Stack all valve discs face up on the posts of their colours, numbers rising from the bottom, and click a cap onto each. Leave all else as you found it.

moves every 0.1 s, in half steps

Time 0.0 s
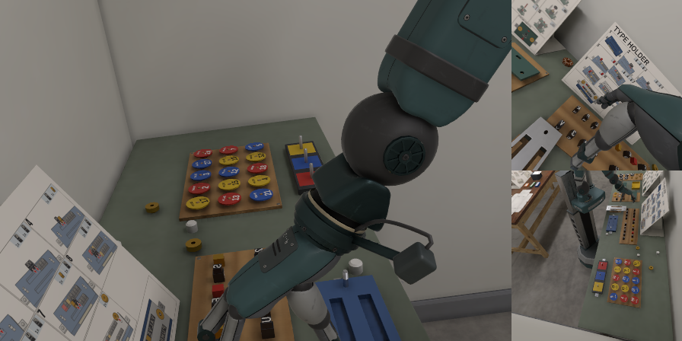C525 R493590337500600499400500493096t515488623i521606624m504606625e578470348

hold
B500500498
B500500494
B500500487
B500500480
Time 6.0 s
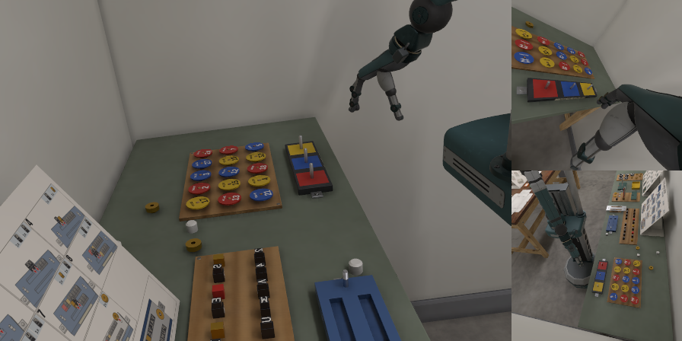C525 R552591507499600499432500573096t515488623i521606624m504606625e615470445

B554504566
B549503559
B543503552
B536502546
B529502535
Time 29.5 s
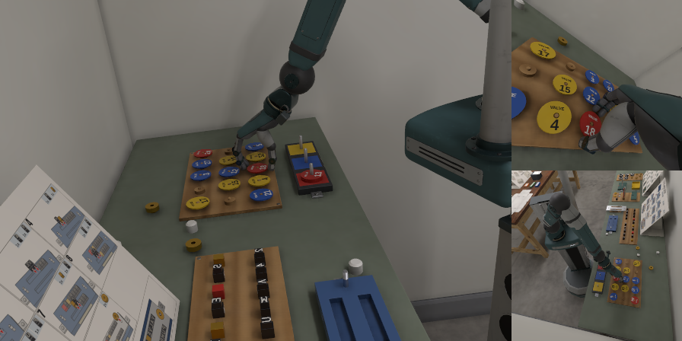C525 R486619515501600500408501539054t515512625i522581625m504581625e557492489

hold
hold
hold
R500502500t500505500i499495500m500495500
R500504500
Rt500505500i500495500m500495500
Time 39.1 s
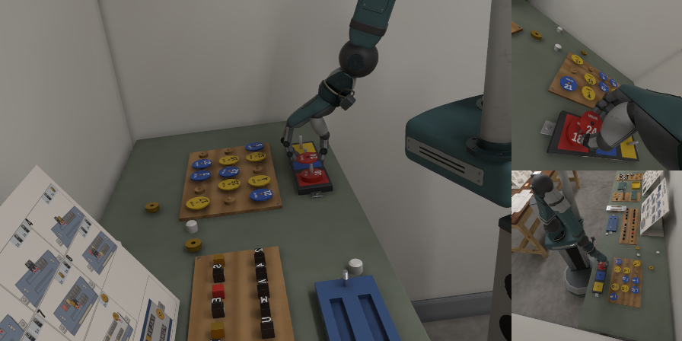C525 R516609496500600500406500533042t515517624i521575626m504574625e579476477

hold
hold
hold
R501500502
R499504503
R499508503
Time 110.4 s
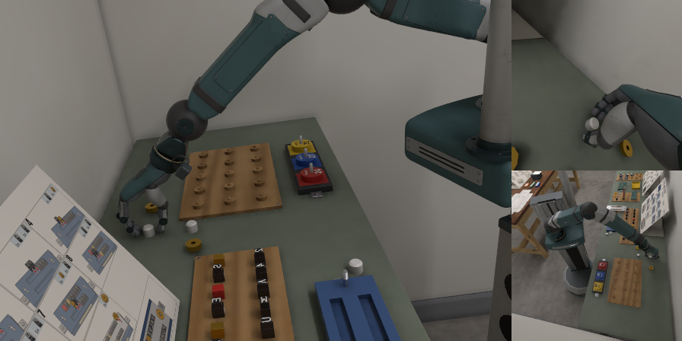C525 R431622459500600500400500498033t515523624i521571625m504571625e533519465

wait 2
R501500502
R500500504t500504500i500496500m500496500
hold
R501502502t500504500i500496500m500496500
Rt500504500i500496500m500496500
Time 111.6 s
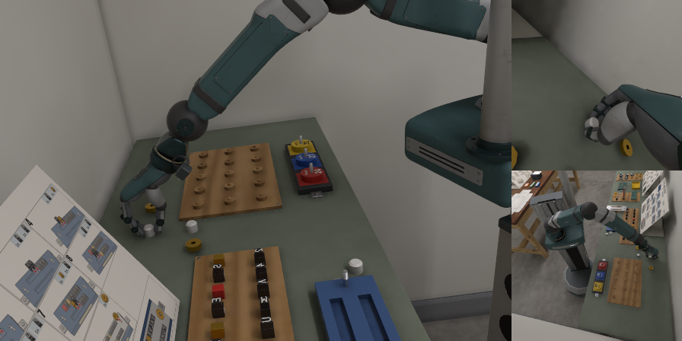C525 R431622459500600500400500498016t515530625i521562626m504561625e533519465

Ri500501500m500495500
R500498500m500495500
R500494500t500506499i500495499m500500499
R500486500t501513497i500492498m500500499
R500466500t500513497i500492498m500499499
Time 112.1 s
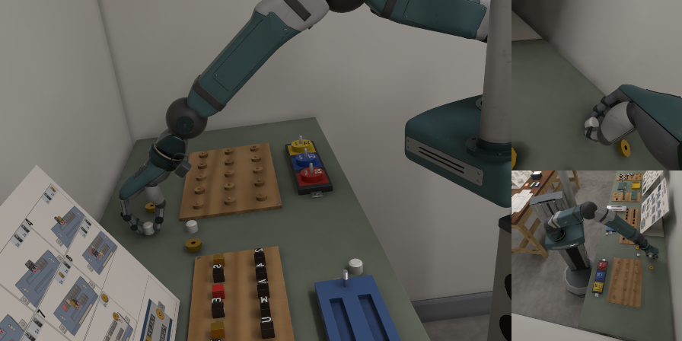C525 R431620459500600500400500498014t515531624i521561625m504559625e533519465

R504446502t501513496i499492497m501497498
R520430518500502500500t501514496i499490497m501495498
R539428537500506500500t502515495i499489496
R557446556500510500500t502516495i499488496
R572474569499512498500t502518494i499487495m500494497
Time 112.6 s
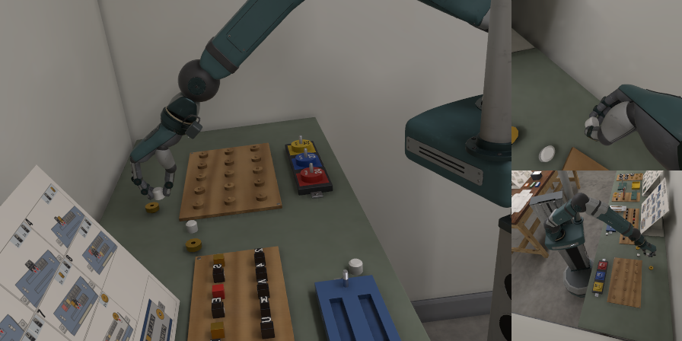C525 R440605468499600500400499503013t515532624i521561625m504559625e541505468

R579494576499514498500t502520493i499485495m500493497
R580500578500514500500t503521492i499485494
R581500580502514499500
R581500580501514497500
R581500580501516497500
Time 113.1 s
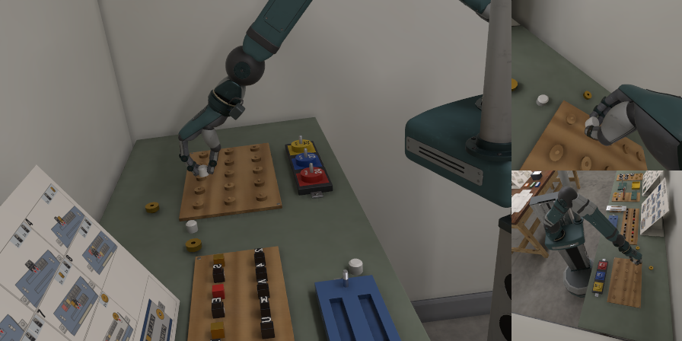C525 R461605487500600500401500516012t515532624i520561625m504558625e553492475

R581500580499518498500
R581500580500518500500
R581500580500518500500
R580500583501520497500
R580500583501520497500
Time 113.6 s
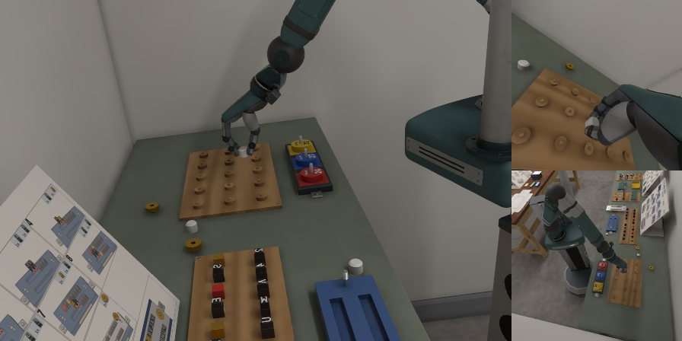C525 R482605507500600500406500533012t515532624i520561625m504558625e563485481

R582500581500522500500
R582500581500522500500
R582500581502524499500
R582502581501524497500
R582504581501524497500
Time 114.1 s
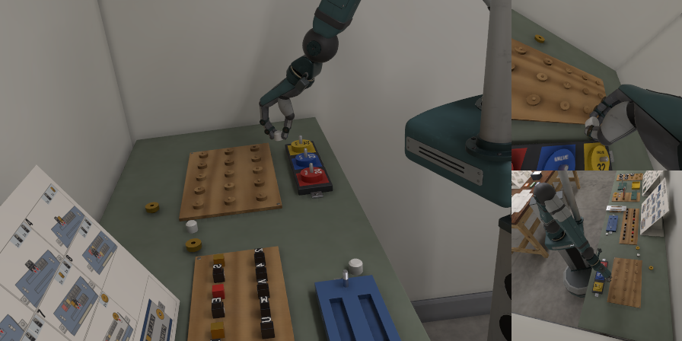C525 R503605526500600500415500552012t516532624i520561625m504558625e573481487

R578506579502524499500
R562512563500520500500
R543516544500514500500
R523514526t501520493i500484494
Rt500514496i500488496m500496498
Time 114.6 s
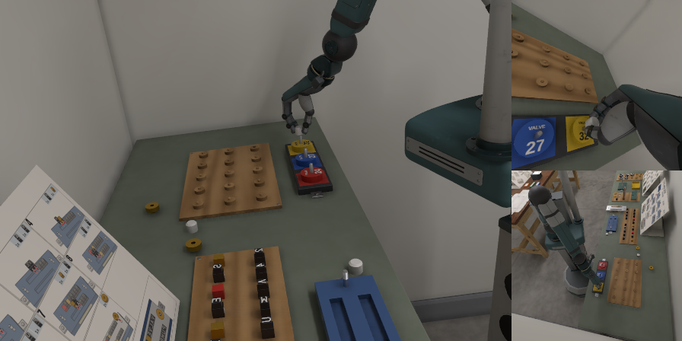C525 R514608537500600500422500562012t515532624i521561625m504558625e577481493

R505500504502500499500
Rt501514496i500489496
R501500502t502517495i500488496m501495498
R498504501t503518494
R498508501i499488496
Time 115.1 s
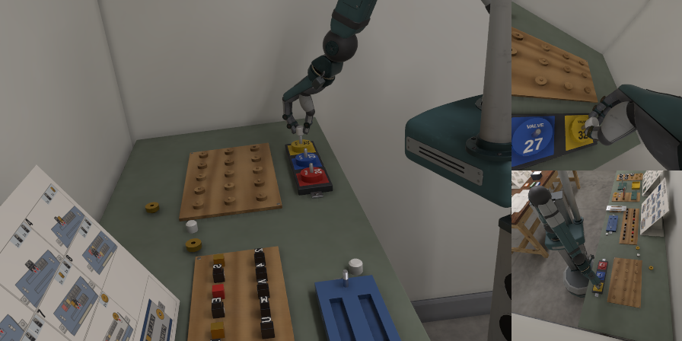C525 R515608538500600500422500562013t514532624i522561625m504559625e577481493

R497512499t503518494
R500514500
R500516500500500500500
R500518500
R500518500
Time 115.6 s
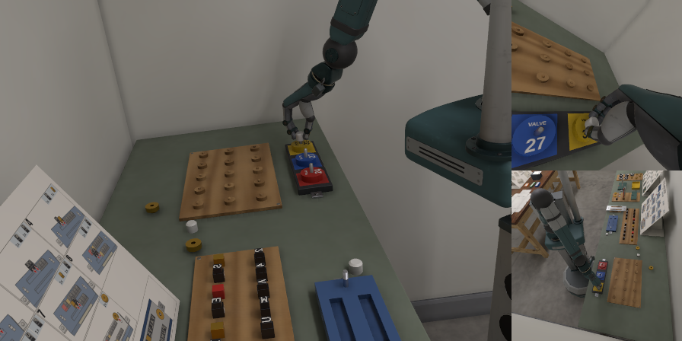C525 R514612538500600500422500562013t515532624i522561625m504558625e574483495

R500516500
R502518499t503521492i498486494m500494497
R502518499t504524491i498484494m500493497
R502518499t504526490i498483493m500492497
R502514499m500493498
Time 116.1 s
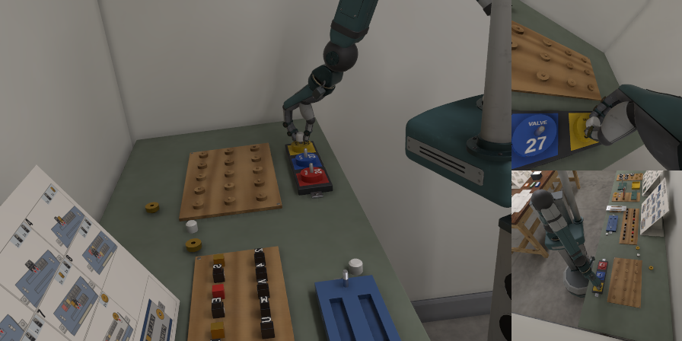C525 R514613538499600501422499562012t514532624i520560625m504557624e573484496

R502500499t505527490
R502490499
R503490501
R503490501t505523491i500484494m501494497
Rt505526489i500481493m501492496
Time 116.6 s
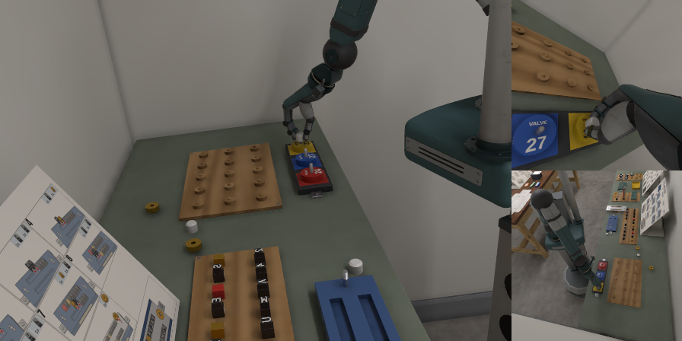C525 R515612537500600500422500562012t515532624i520561625m504558625e574483495

R500492500
R500492500t503520493i500486495m500494497
R500494500t501507498i500495498m500498499
Rt500499500i500501500m500501500
Rt500497500i499503500m500504500
Rt500496500i499505500m500505500
Rt500491500i500511500m500510500
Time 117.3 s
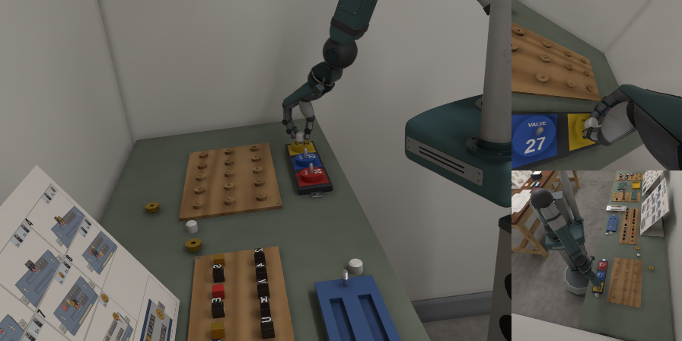C525 R514611537500600500422499562020t515528624i520564625m504562625e574483495

R502498499i501508500m500510500
R497478495499498498500t500496500i501504500
R491456485500496500500
R470456458500488500500
R450472432500480500500
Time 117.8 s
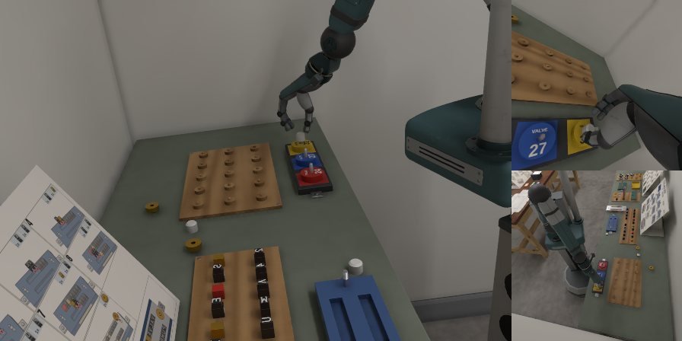C525 R512605534500600500419500559035t515522624i521572625m504572625e578480490

R436488417500476500500
R431496413500474500500
R432500410500474500500
R433500408498476501500
R433500408498476501500
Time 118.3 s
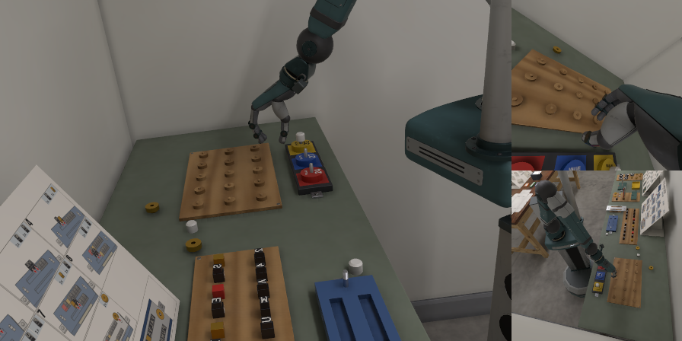C525 R495603513500600501408500540035t515522624i521572625m504572625e572480483

R433500408498476501500
R433502408498478501500
R433502408498478501500
R433500408500478500500
R434498409500480500500
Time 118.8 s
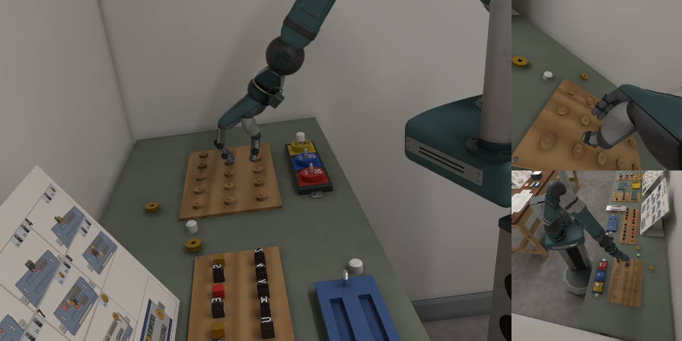C525 R477603490500600500402500520035t515522624i521572625m504572625e563484476

R435500408498480501500
R435500408498482501500
R434502409498482501500
R435508411498482501500
R442528418499484503500
